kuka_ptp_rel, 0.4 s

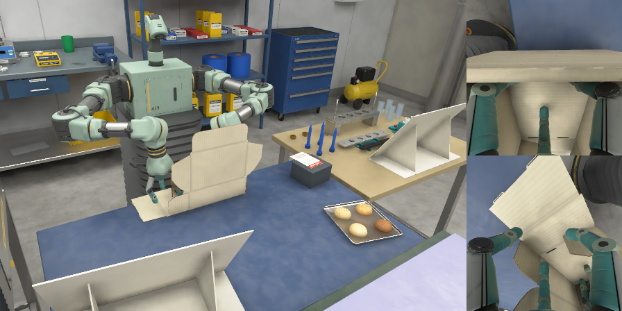R joints 90 38 -87 96 -122 103 93, 539 -175 57, 6 11 -99, -39 92 8, 79, tips 0 -48 147, 40 24 146, -41 24 147. L joints 93 19 -99 91 -117 98 70, 515 56 18, -1 -1 -100, 88 48 -1, 80, tips 0 48 147, 41 -24 146, -41 -24 147. Torso joints 295. Base. Camera 1527 -531 764, -75 47 -47, 51 86 4

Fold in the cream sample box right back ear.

R: PTP_REL {A1 -0.72, A2 -0.04, A3 0.74, A4 -11.96, A5 2.78, A6 0.70, A7 -2.23}
R: GRIP(79.8)
L: PTP_REL {A1 -0.03, A2 -0.02, A3 -0.01, A4 -0.11, A5 0.03, A6 -0.01, A7 -0.09}
L: GRIP(83.9)
